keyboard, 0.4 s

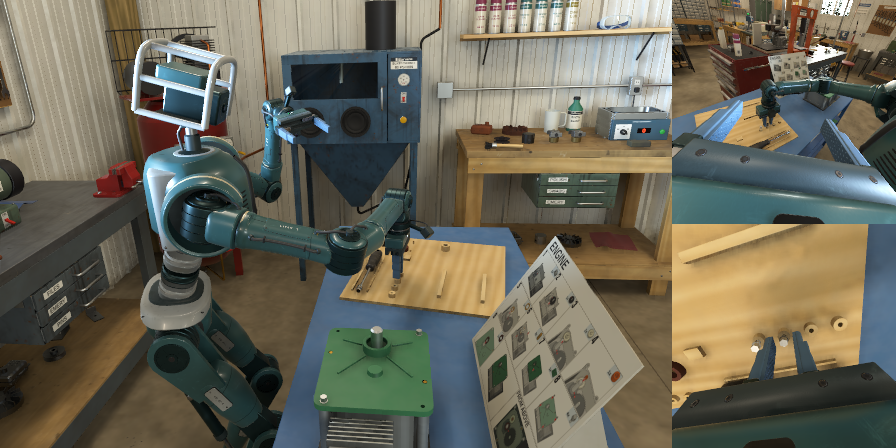R 147 637 1235, 1 100 1, -31 2 -95, 25. L -87 291 1454, 57 24 -78, -82 12 -56, 110. Base. Camera 682, -1 37 93, 100 4 0

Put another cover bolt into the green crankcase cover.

R> x25
